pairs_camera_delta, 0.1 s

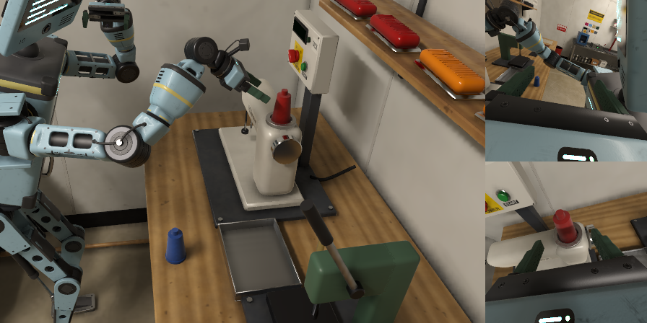R 50 -200 1260, 76 41 51, 22 58 -78, 88. L -424 -425 1388, 17 63 -75, -98 2 -21, 110. Camera 953, 6 -81 -58

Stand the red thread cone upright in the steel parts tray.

R: position x=+8 y=+2 z=+0 rotation rx=-1.1 ry=+1.1 rz=+0.9 | L: position x=+0 y=+0 z=+0
